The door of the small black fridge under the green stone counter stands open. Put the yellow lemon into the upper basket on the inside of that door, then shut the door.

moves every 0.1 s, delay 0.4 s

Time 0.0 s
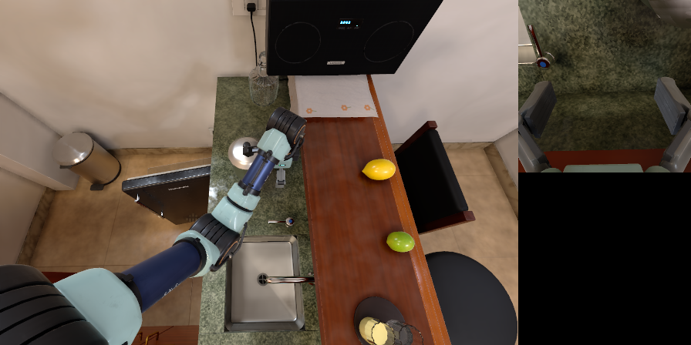C565 R516668327500600500498500600096e475634268

hold
R501491500503500496500
R503477500507499490500
R507464500510499484500
R512454500513499479500
R520452498512499478500
R531456495508500480500
R542465492502500484500
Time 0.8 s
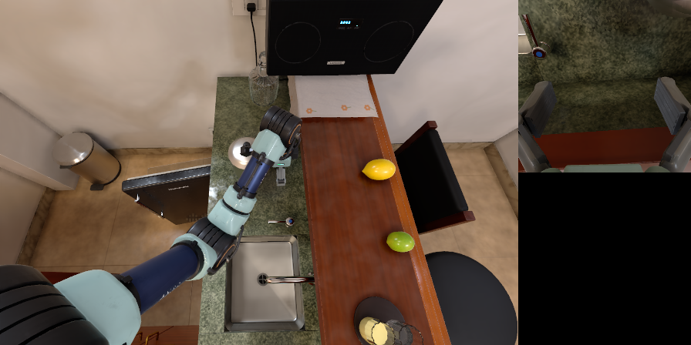C565 R518658327514599509496491600096e472635265

R549477490497500490500
R553485489494501493500
R554489488493502495500
R554492488492502497500
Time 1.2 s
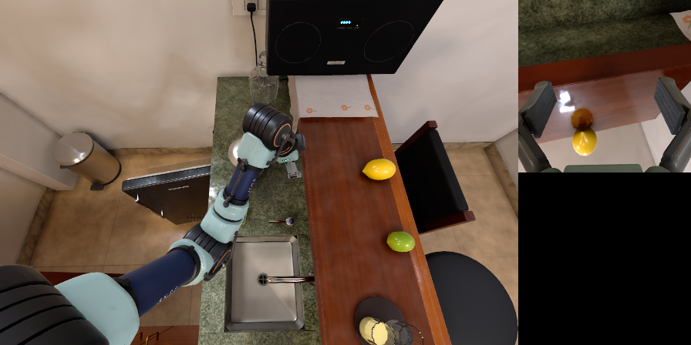C565 R530640325541589521491481598096e472636264

R553492488492502497500
R546493490493501497500
R534495492494501498500
R521497495496501498500
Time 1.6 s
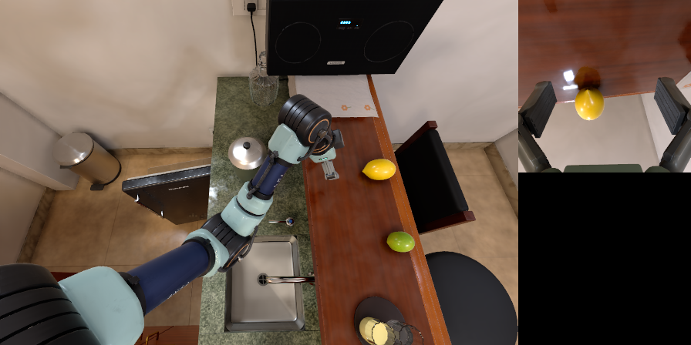C565 R553635320547588512492491599096e484630269

R508499498
hold
R500500500
hold
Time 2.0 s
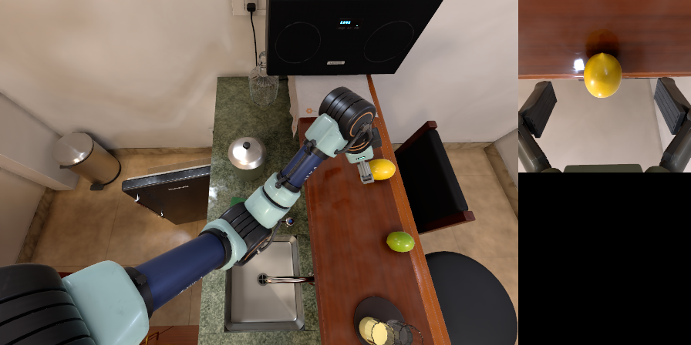C565 R569632317549587503493500600096e493624271

R506503500
R515509501
R522513502500501500500
R524515502500501500494
R523517502
